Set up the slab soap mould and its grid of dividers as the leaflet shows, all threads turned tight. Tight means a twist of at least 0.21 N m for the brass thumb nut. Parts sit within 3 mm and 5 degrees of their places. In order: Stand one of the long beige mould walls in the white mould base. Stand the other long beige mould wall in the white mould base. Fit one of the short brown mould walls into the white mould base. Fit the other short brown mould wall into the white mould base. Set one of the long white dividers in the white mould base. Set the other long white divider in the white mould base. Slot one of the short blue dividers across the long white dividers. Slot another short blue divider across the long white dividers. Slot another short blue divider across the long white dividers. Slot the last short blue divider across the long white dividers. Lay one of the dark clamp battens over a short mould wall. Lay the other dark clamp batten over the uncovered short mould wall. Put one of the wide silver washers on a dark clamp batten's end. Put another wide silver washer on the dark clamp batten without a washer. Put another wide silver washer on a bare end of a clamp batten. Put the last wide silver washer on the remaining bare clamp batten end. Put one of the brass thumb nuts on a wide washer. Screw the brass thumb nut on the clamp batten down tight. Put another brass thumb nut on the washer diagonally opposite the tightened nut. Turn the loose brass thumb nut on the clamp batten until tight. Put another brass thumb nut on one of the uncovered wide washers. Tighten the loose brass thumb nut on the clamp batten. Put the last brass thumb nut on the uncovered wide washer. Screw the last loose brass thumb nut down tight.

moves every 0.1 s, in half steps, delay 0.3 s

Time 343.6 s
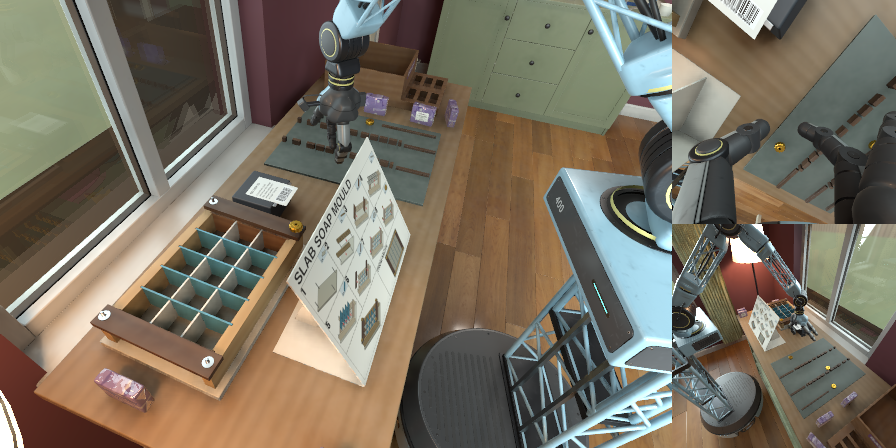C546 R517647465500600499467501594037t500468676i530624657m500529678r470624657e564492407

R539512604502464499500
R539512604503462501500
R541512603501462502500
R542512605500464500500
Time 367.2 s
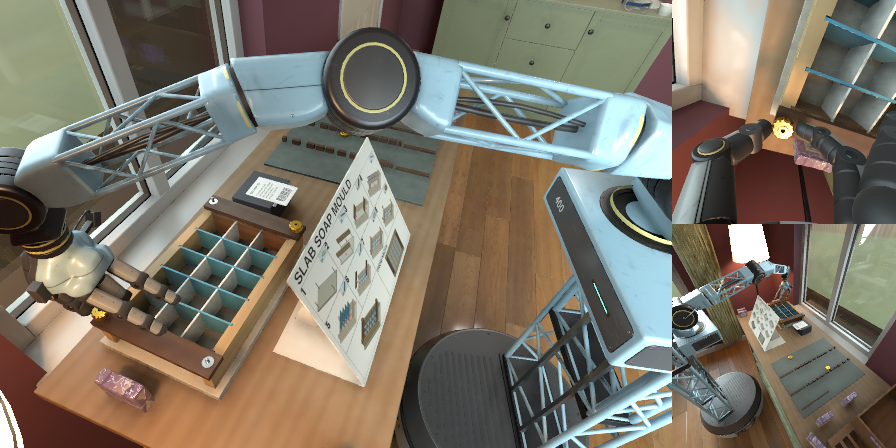C546 R409655340500600500596500473029t500472676i530624657m500525677r470625657e518556363

R500498500498586501500t500501500m500499500
R501500502500586500500t500505499i500499501m500493497r500497502
R500500500500586500500t500510497i500495505m500487494r500493506
R500500500500588500500t500511496i500491508m500484493r500492506
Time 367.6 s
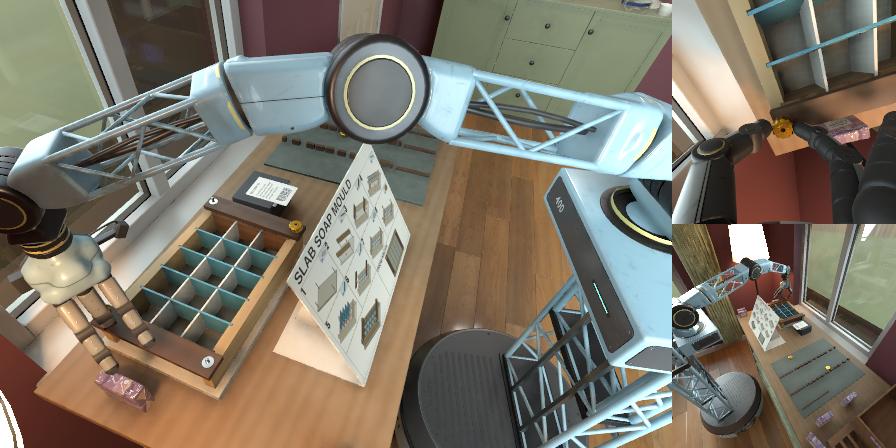C546 R409654339500600500561500420028t500471676i530625657m500523679r470625657e519553357

R498498501500588500500i500492507r500492506
R498498501500586500500t500511497i500492506m500484494r500492506
R501498502500586500500i500492506r500492505
R501496502500588500500i500494504r500492505
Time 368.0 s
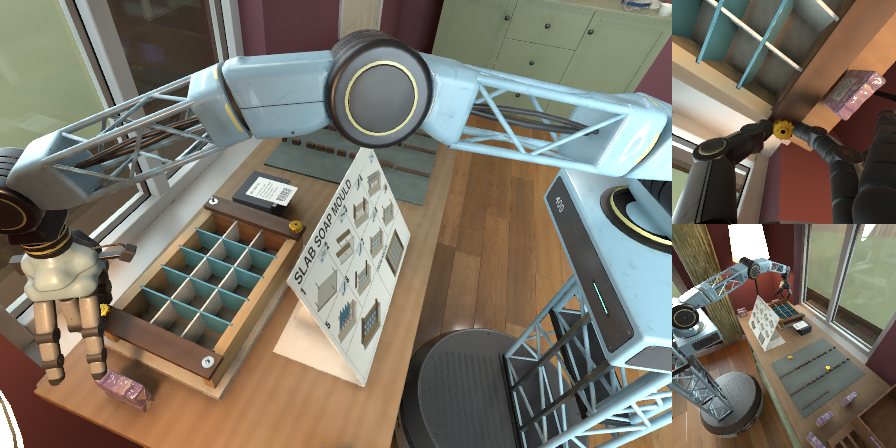C546 R409655339500600500501500400024t500474675i530617663m500521677r470616663e519553354

R500498500500588500500r500492505
R500498500500586500500t500510497m500483494r500492504
R501498502500586500500i500502499r500492504
R501498502500588500500r500493504
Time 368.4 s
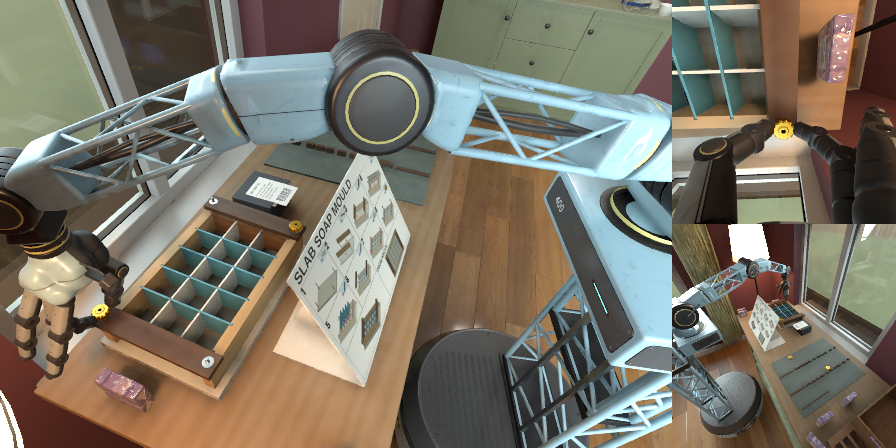C546 R409655339501600500442501419024t500475675i530606671m500522677r470607669e519553352

R501498502500588500500
R501498502500588500500r500496503
R503498501500588500500r500496502
R503498501500586500500
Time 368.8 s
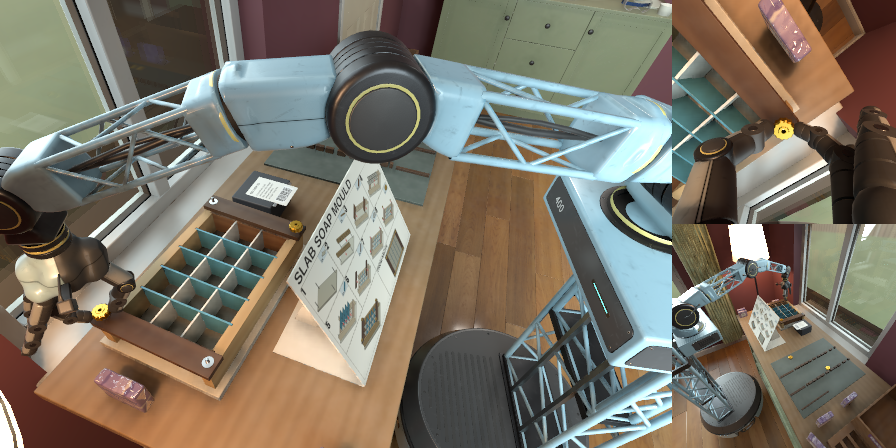C546 R409655340501600500405501469024t500475675i530606671m500522678r470599674e519553349

R503498501500586500500
R503498501500588500500
R503498501500588500500
R503498501500588500500
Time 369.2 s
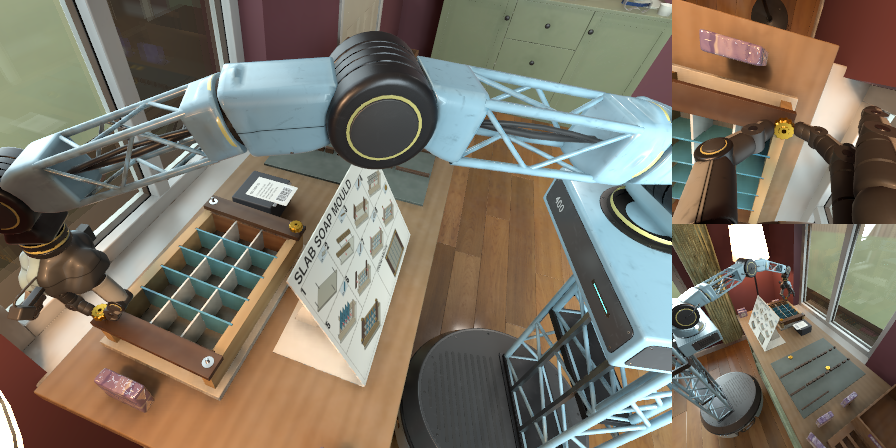C546 R409655340501600500405501532024t500475675i530607671m500522678r470595676e520553347

R503498501500586500500
R502498499500586500500
R502498499500588500500
R502498499500588500500
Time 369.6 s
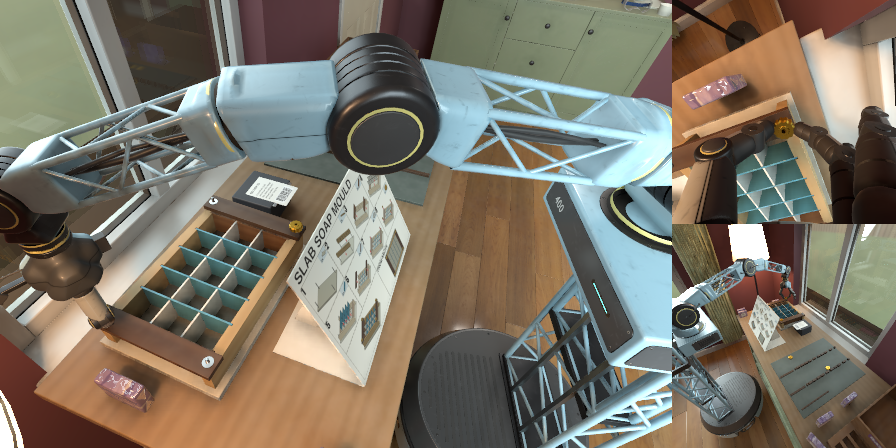C546 R409655340500600500443500582024t500475675i530607671m500522678r470594676e520553344

R502498499500588500500
R502498499500586500500
R502498499500586500500
R502500499500588500500
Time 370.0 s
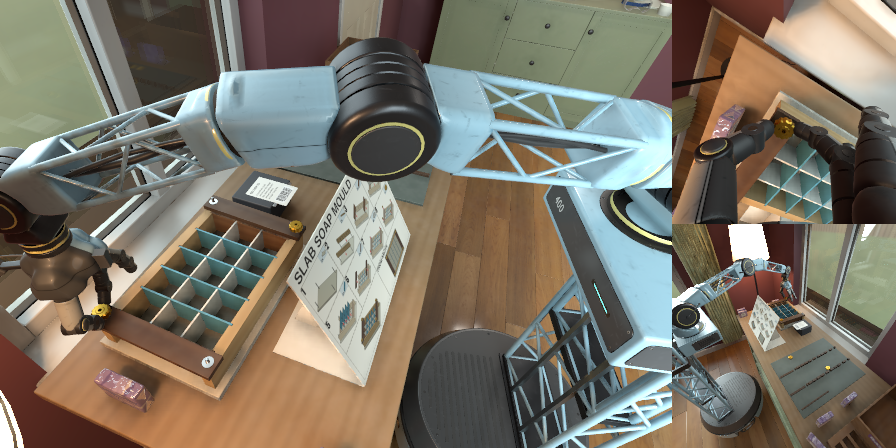C546 R409655340500600500504500600024t500475675i530607671m500522678r470594676e520554342

R502500499500590500500e504510471
R503500498500592500500e504516456
R503500498500592500500e506524448
R502500499500594500500e506530452
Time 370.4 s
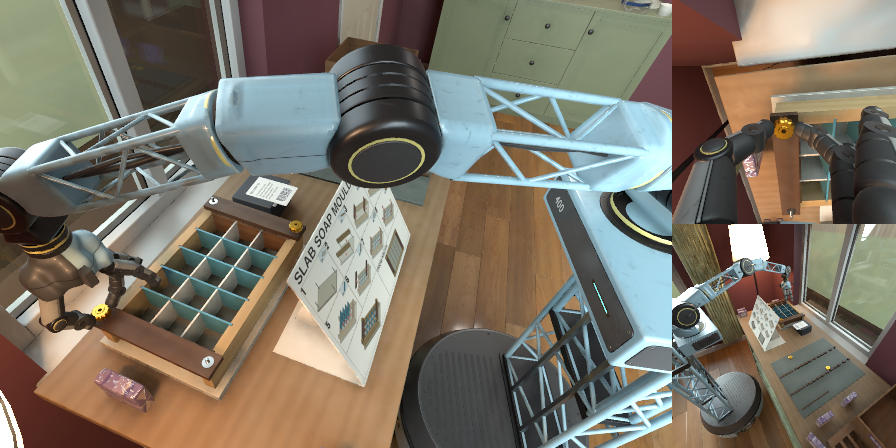C546 R409655340501600500563500578024t500475675i530607671m500522678r470594676e520555338

R502500499500594500500e503540454
R501500497500570500500
R501500497500532500500e505516482
R502500499500508500500
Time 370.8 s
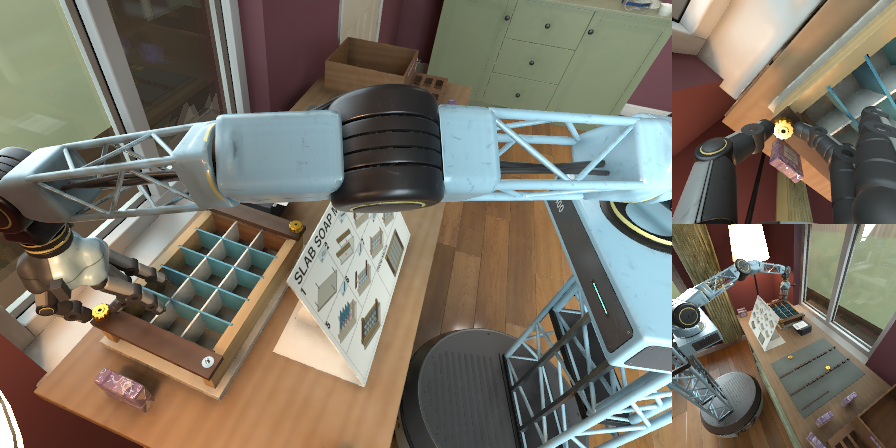C546 R409655340501600500598499521024t500475675i530607671m500522678r470594676e521561328

hold
R500500500500500500500
hold
hold
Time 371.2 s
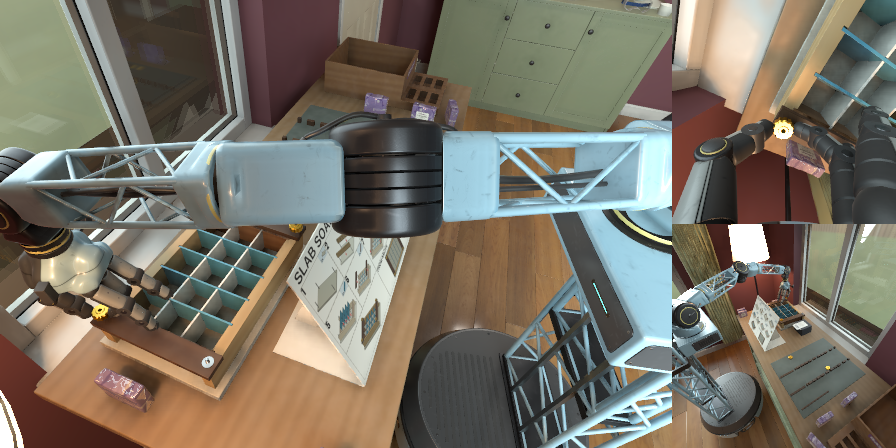C546 R409655340500600500600499505024t500475675i530607671m500522678r470594676e522563326

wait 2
R501500497500494500500t500506498i500501500m500490497
R501500497500482500500t500501500m500499500
R501500497500452500500t500499500m500501500e500480514
R502500499500422500500i500500501e497464531
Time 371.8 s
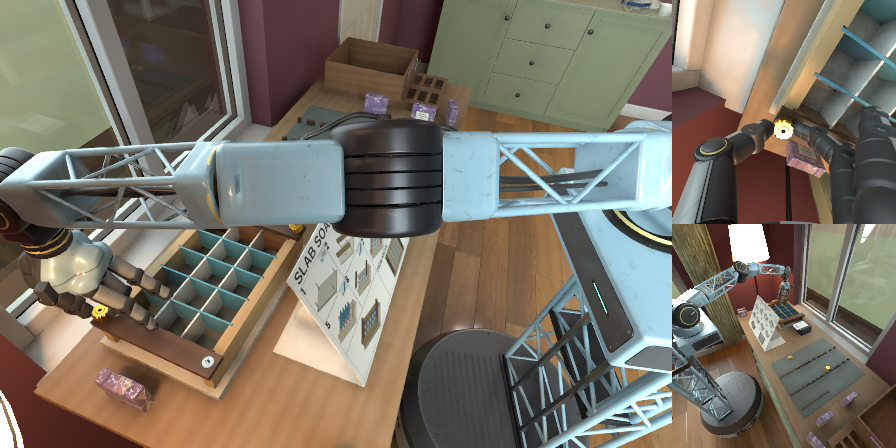C546 R409655340500600500600499505024t500475675i530607671m500522678r470594676e522563326

R501498502500406500500t500499500i500498501m500501500e497462538
R499498503500404500500t500499500i500499501e497466546
R500498500500406500500t500496500m500503500e493472551
R500498500500408500500i500503498
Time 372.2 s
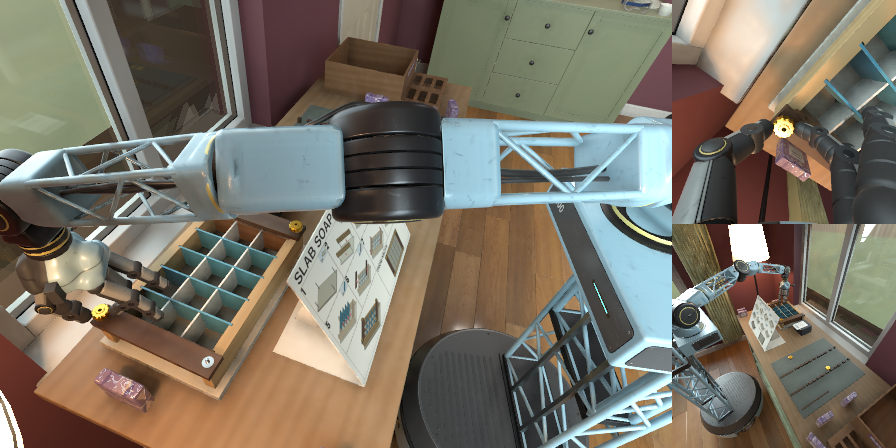C546 R409655339500600500590499543028t500473676i530608671m500524678r470594676e521558331

R498498501500412500500t500498500
R500500500500414500500i500507495m500502500r500509496
R500500500500414500500i500511492r500517491
R501498502500412500500i500510493r500517490
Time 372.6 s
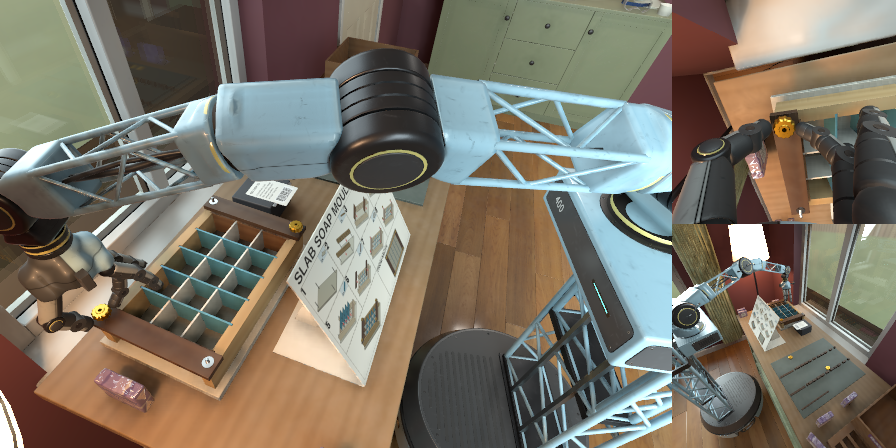C546 R409654340500600501542499591033t500470676i530605672m500526678r470594676e520554338

R502500499500412500500i500515489r500516489
R500500500499414498500r500514489
R501500502499414498500i500508493r500511492
R501500502500414500500i500505496r500507495
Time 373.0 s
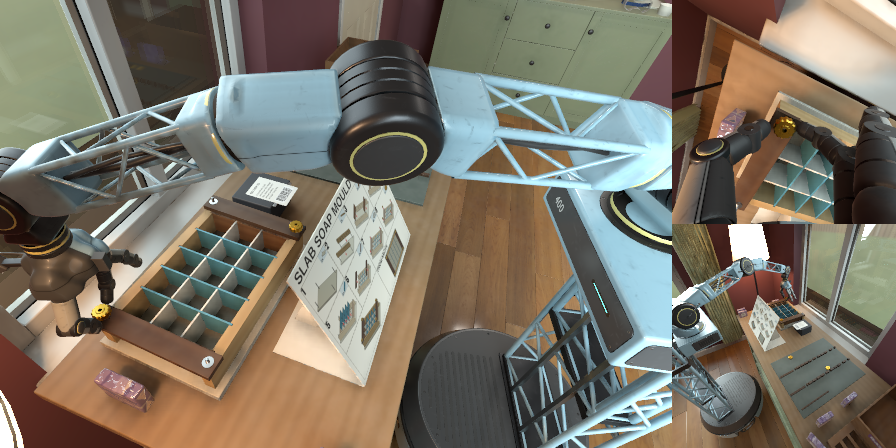C546 R409654340500600501480499598035t500470676i530610669m500528678r470611668e520553341

R500498500500412500500i500505496
R500498500500412500500i500505496r500501499
R501500502500414500500i500505496
R500500500500414500500
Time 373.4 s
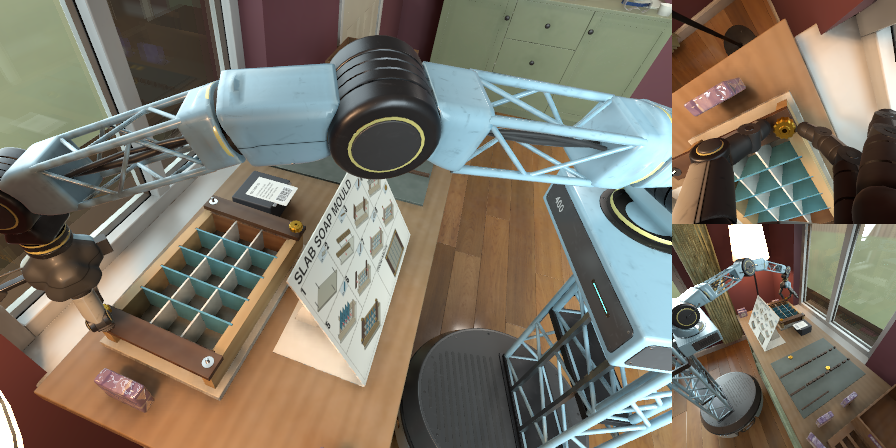C546 R409655340500600500426500567035t500470676i530618663m500528678r470624657e520553344

R502498499500414500500i500503497
R500500500500414500500r500502498
R501498502500412500500i500503497
R501500502500410500500
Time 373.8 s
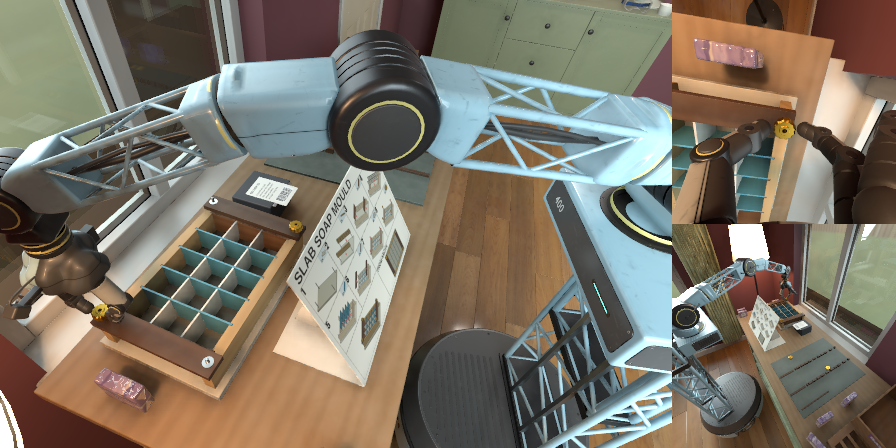C546 R409654339500600500401500510035t500470676i530622659m500528678r470623659e520552346

R500500500500410500500r500503497
R500500500500412500500
R500500500502412499500
R500500500502412499500
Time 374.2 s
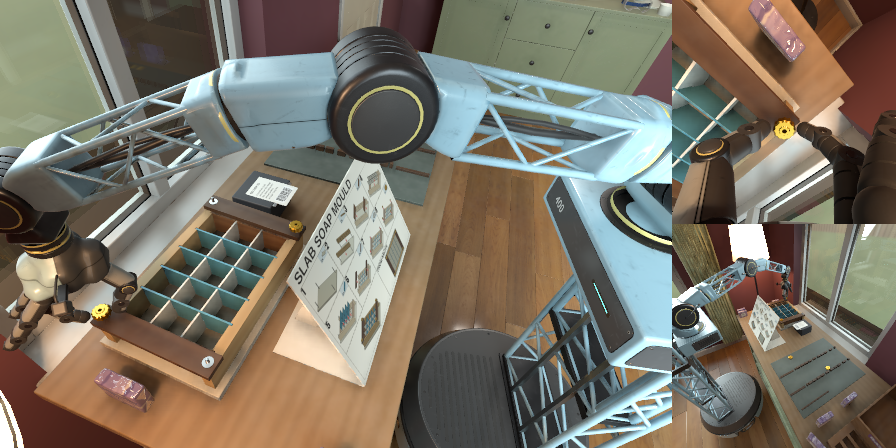C546 R409654339500600500415500448035t500470676i530622659m500528678r470623659e520552349

R500500500500414500500
R500498500500414500500
R501498502500414500500
R500500500500414500500
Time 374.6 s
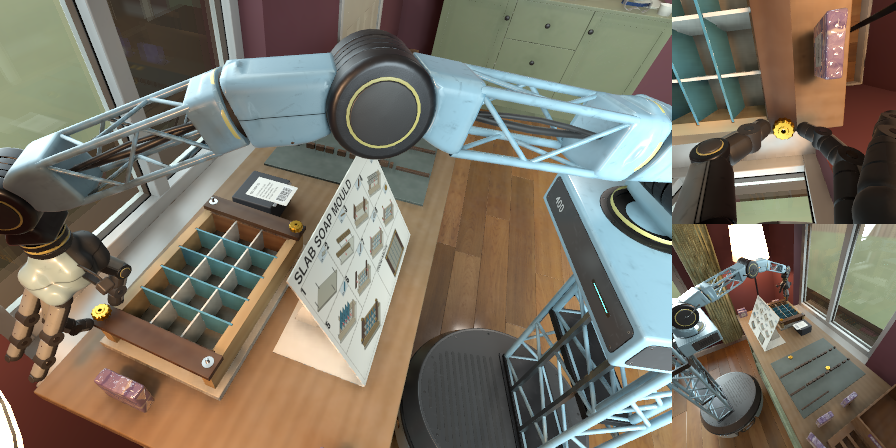C546 R409655339501600500456501410035t500470676i530622659m500528678r470622659e519553351

R500500500500414500500
R500500500500412500500
R500500500500412500500
R500500500500414500500
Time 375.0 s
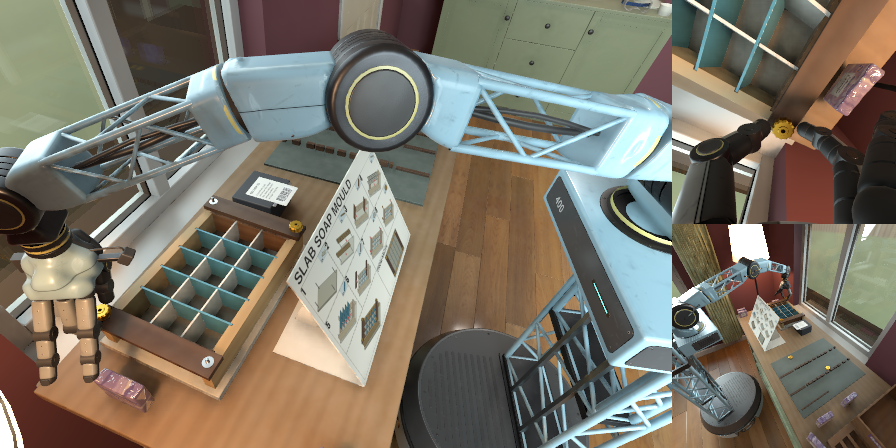C546 R409654339500600500525500403035t500470676i530622659m500528678r470622659e519553355

R500500500500414500500e498510526
R500500500500412500500e495520539
R501502504500410500500e496526551
R501500502500408500500e496530548
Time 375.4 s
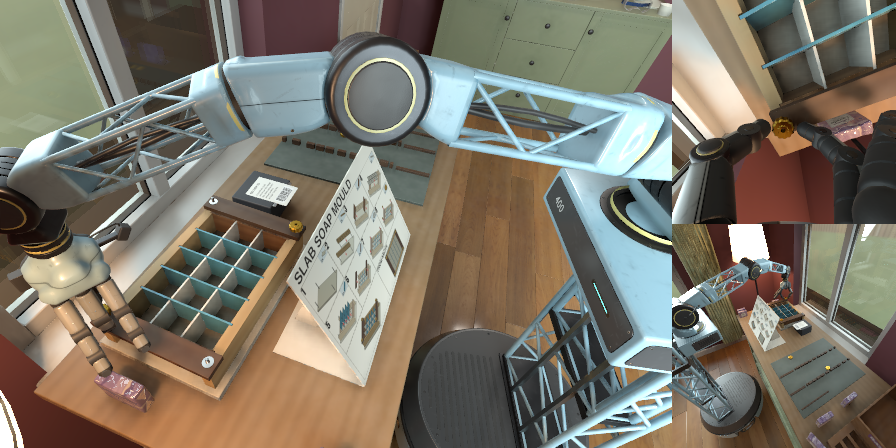C546 R409654339500600500573500431035t500470676i530622659m500528678r470622659e519553357

R500498500500434500500
R500500500500472500500e500512514
hold
R502500499500500500500
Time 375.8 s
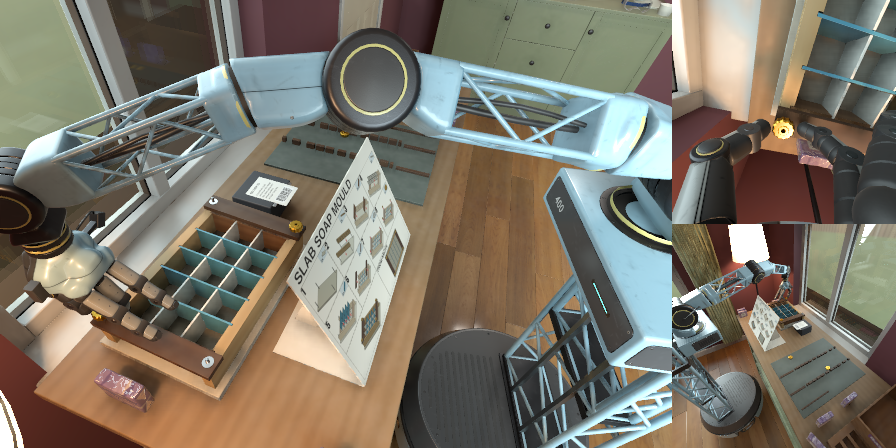C546 R409654339500600500600500497035t500470676i530622659m500528678r470622659e518559367

hold
Ri500503497m500499500r500502498
R500500500500504500500t500504500m500495500
R500500500500508500500t500505500
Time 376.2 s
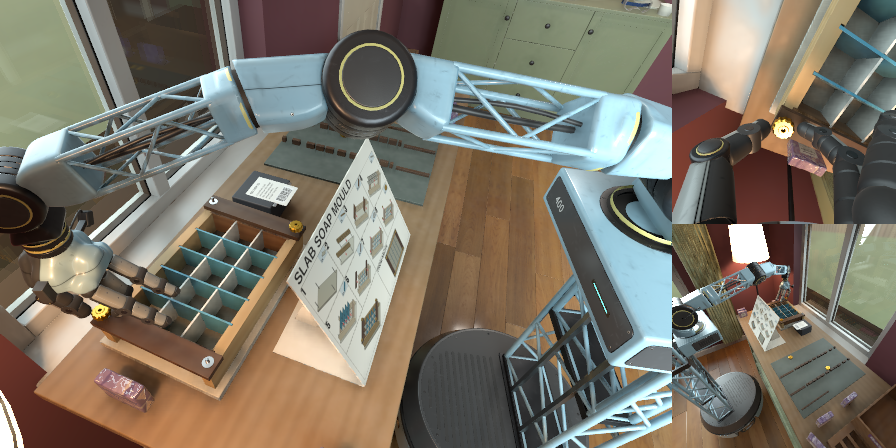C546 R409654339500600500600500503035t500470676i530622659m500528678r470622659e518559368

R500500500500532500500t500505500i500503497m500495500e501490487
R500500500500566500500t500505500m500495500e500480468
R500500500500588500500t500502499m500497499e504472456
R500498500500592500500t500506498i500501499m500491497r500501499e505474453
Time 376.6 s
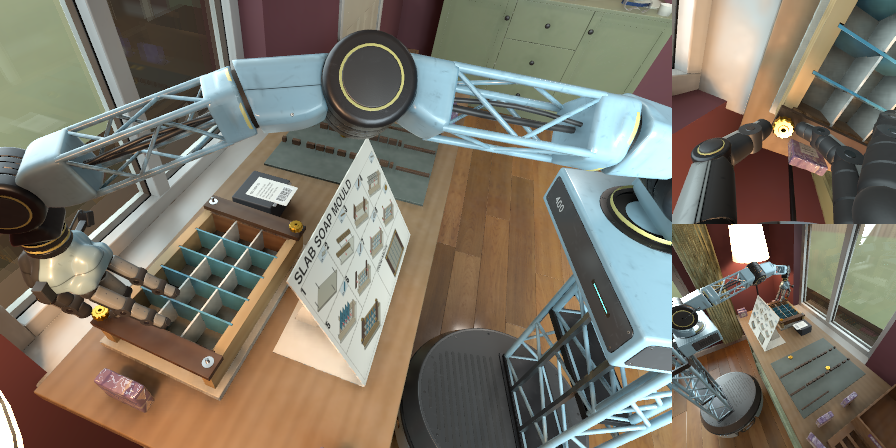C546 R409654339500600500600500501029t500472676i530622660m500525678r470621660e518559367

R501498502500588500500t500510496i500497502m500485494r500497503
R501498502500586500500t500512496i500494505m500483494r500493505
R501498502500588500500t500513496i500493505m500483494r500492506
R501496502500588500500t500512496i500495504r500492506
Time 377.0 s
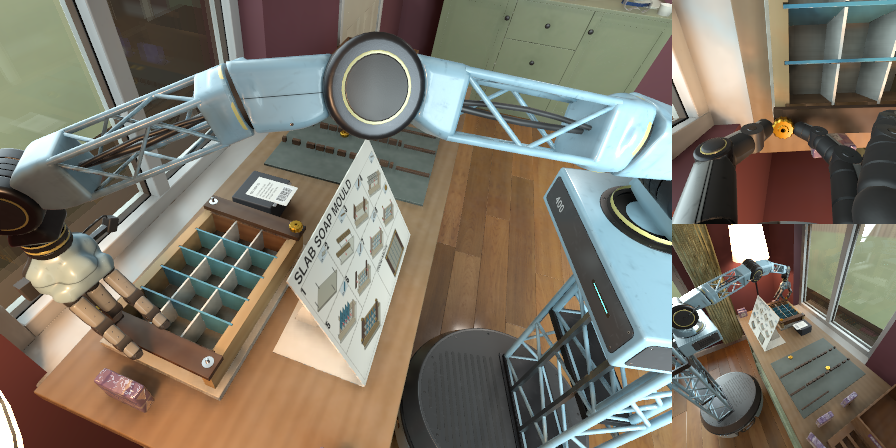C546 R409655339500600500581500441025t500474676i530620661m500522678r470621661e519554358

R501498502500588500500i500496503r500492505
R501498502500586500500i500494504r500492505
R503496501500586500500i500497502
R503498501500586500500r500493504
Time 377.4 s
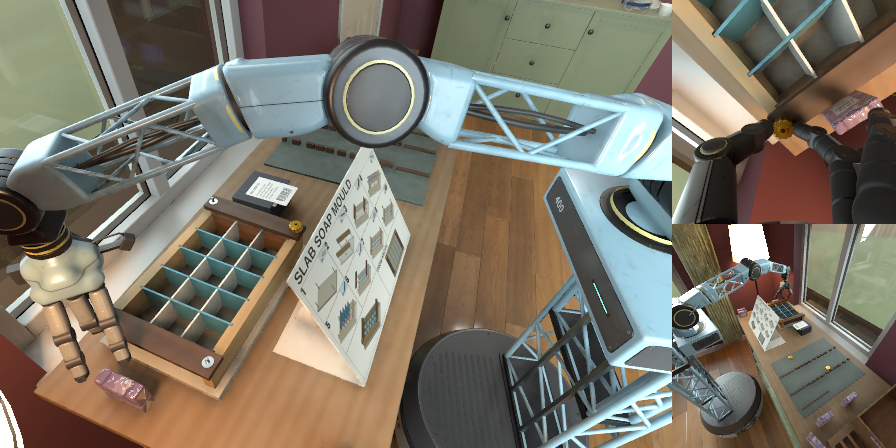C546 R409655339501600500530500404024t500475676i530611668m500522678r470612668e519554356

R503498501500588500500i500499501
R503496501500588500500
R503496501500588500500i500499500r500496502
R502498499500586500500
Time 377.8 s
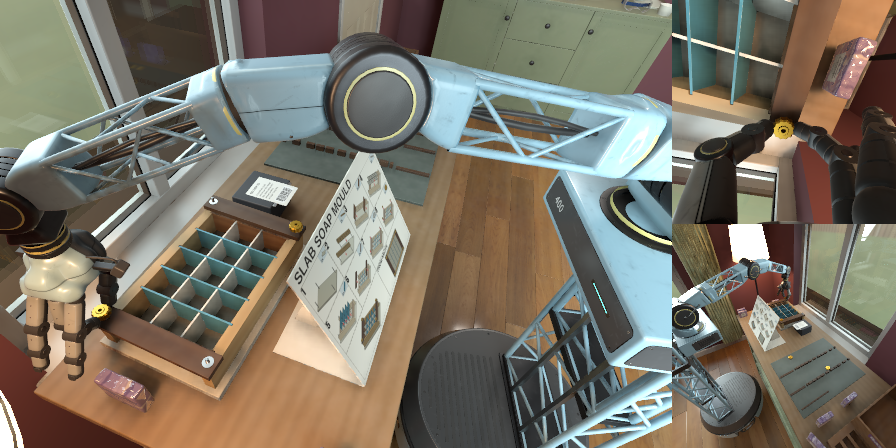C546 R409655340500600500467500405024t500475675i530608670m500522678r470603673e519553353

R502498499500586500500
R502498499500588500500
R502498499500588500500i500506496r500498501
R502496499500586500500
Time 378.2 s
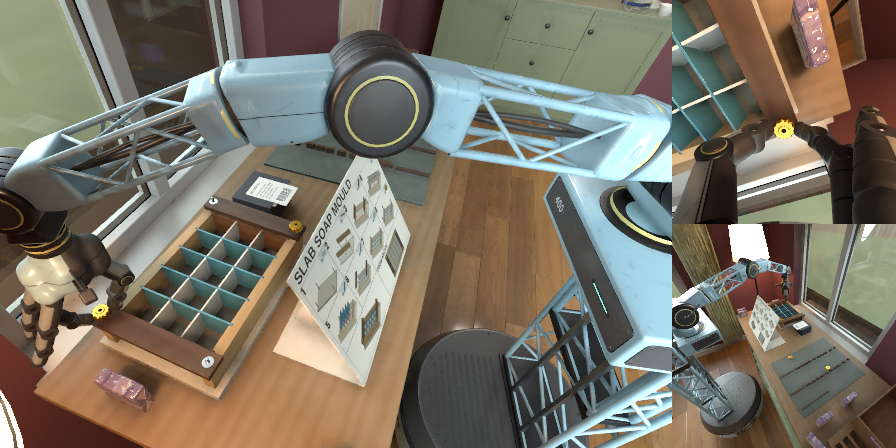C546 R409655340500600500417500444024t500475675i530602674m500522678r470598675e519553351

R502496499500586500500
R502498499500588500500
R502498499500588500500
R502498499500588500500
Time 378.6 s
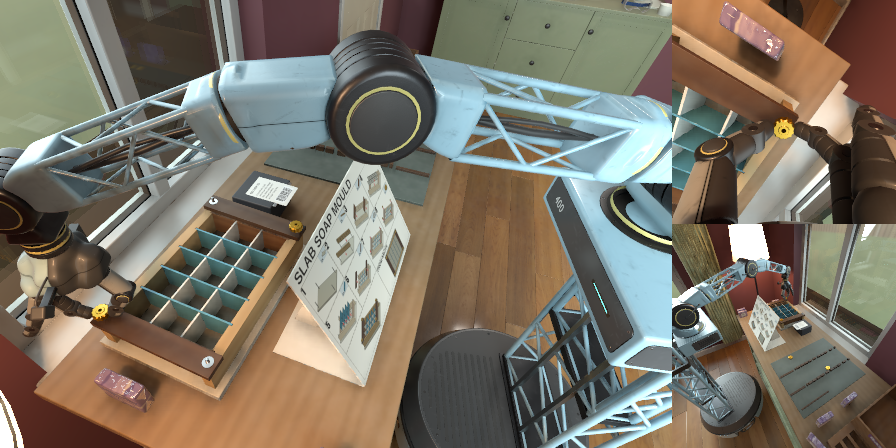C546 R409655340500600500400500504024t500475675i530602674m500522678r470597676e519552348

R502498499500586500500
R500498500498586501500
R500498500498588501500
R500496500500588500500
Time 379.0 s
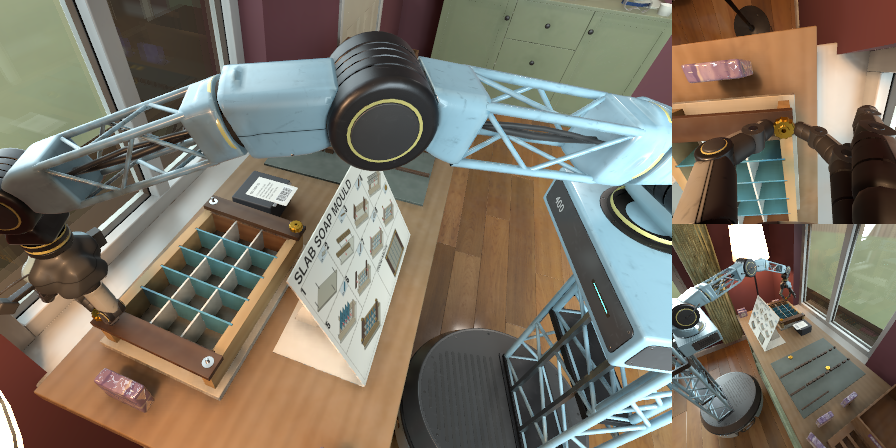C546 R409655340500600501422500563024t500475675i530602674m500522678r470597676e520553345

R499498498500588500500
R499498498500586500500
R500498500500586500500
R500498500500588500500
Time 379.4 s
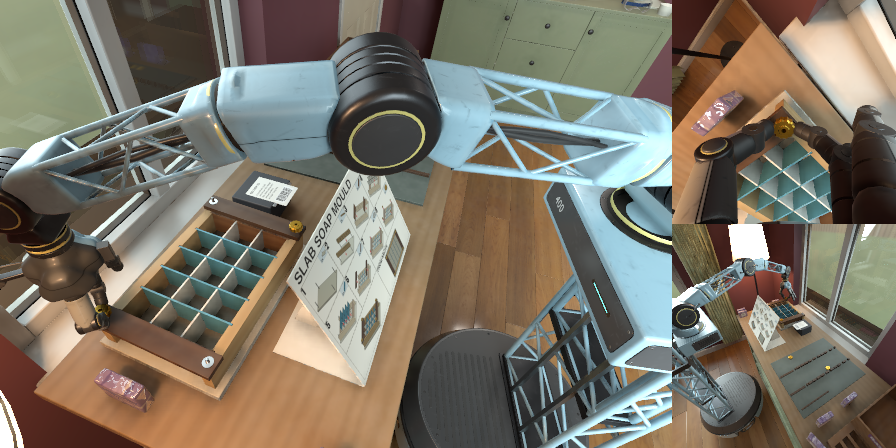C546 R409655340500600500475500597024t500475675i530602674m500522678r470597676e520553343

R500498500498588501500
R500498500498588501500e501504480
R498498501500590500500e505514468
R500498500502592499500e506524455
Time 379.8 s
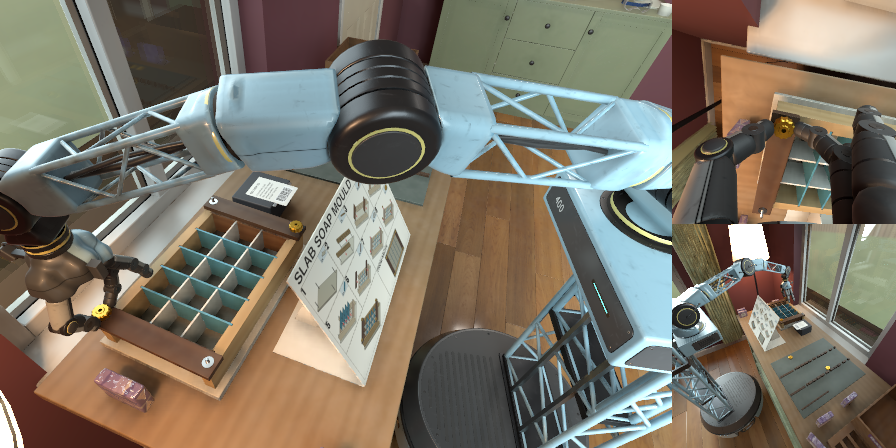C546 R409655340501600500537499593024t500475675i530602674m500522678r470597676e520553340

R501498502500594500500e502528453
R499500503500596500500e508534454
R499498503500580500500e505532465
R500498500500544500500
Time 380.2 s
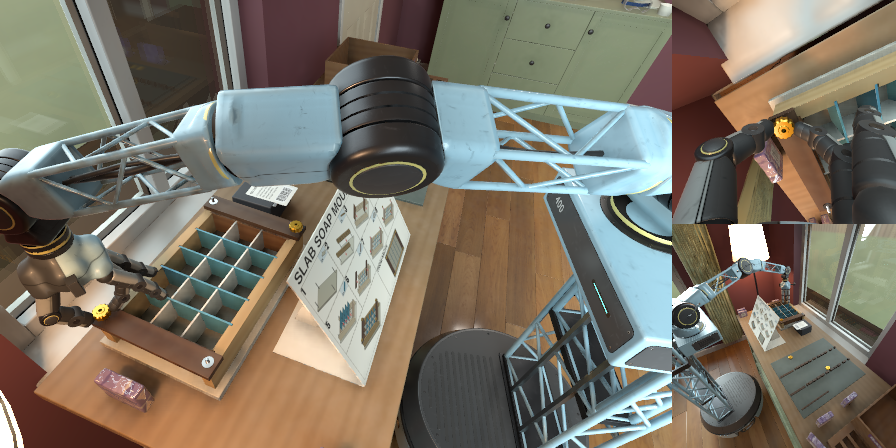C546 R409655340501600500587499550024t500475675i530602674m500522678r470597676e521558332

hold
hold
hold
hold
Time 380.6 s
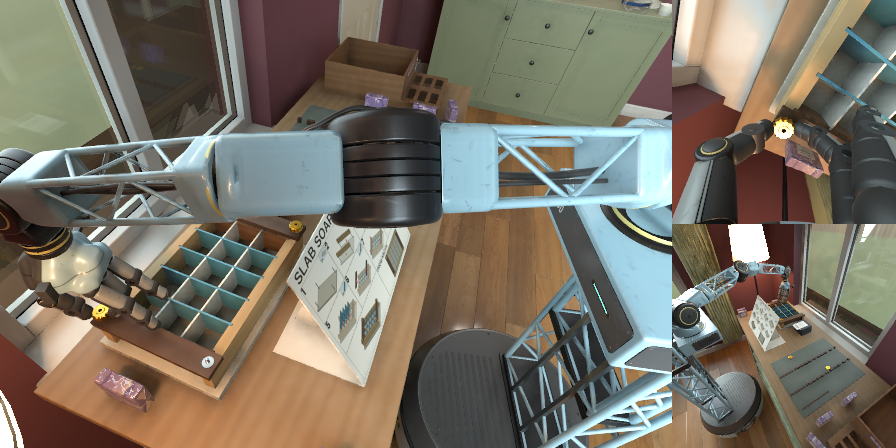C546 R409655340501600500600499507024t500475675i530602674m500522678r470597676e521562328

R499498503
R501496504
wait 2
R499498503501496502500t500509497m500485494
R501498502501486502500t500504499i500502499m500493498
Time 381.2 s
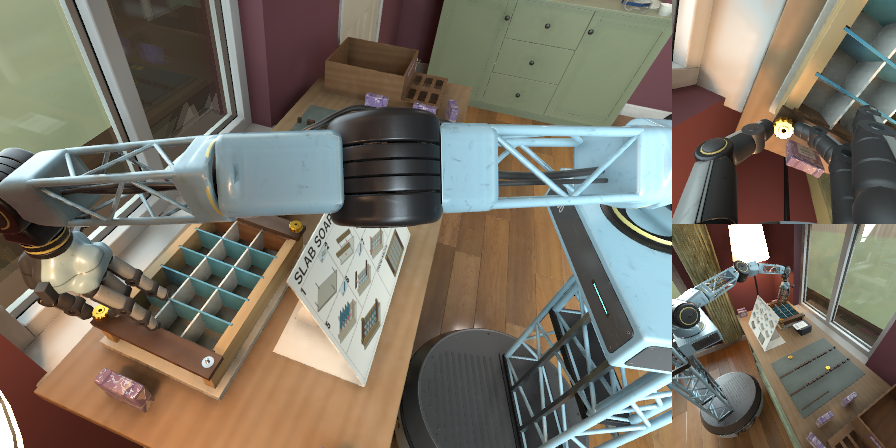C546 R409655340501600500600499507024t500475675i530602674m500522678r470597676e521562328

R502496503500456500500t500499500i500501500m500500501e498482516
R501498504500424500500m500501500e496470534
R501498504500408500500e495464547
R500498500500406500500t500500499i500499500m500501499e496470548
